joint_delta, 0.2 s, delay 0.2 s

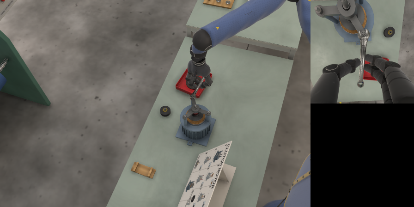R joints 120 36 -120 105 -73 20 152, 762 -218 209, 0 0 -100, 100 7 0, 8, tips 0 -16 176, 15 15 178, -15 15 178. Torso joints 626. Base. Camera 239 701 1700, 37 -40 -84, -83 -54 -11

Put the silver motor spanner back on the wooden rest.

R500497499494501503472492t500513494i500487495m500488495 B500500500
